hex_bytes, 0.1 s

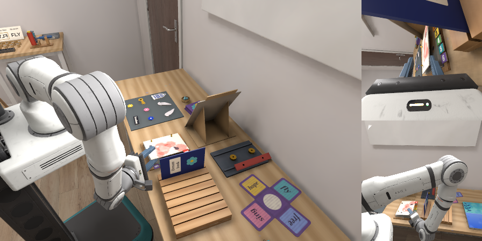R -116 610 561, 47 18 86, 12 96 -27, 41. Base. Camera 669, -1 62 78, 100 2 0

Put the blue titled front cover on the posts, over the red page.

7FA8097C8800800800A1B800800800
